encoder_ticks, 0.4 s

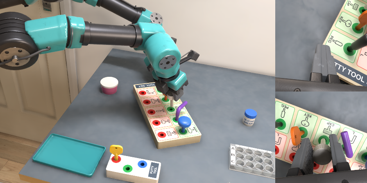R joints -17 77 31 -8 57 152, 891 10 99, 29 30 -91, 72 -70 0, 29. L joints 3 67 47 42 43 91, 888 169 52, 48 -66 -57, -81 -59 0, 0. Camera 763 -773 673, 1 80 -59, 100 1 4
1856,2920,2404,1958,2694,3773,29,2083,2814,2586,2521,2534,3087,0

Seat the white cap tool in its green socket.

1859,2913,2430,1953,2681,3775,0,2084,2818,2585,2518,2534,3089,0
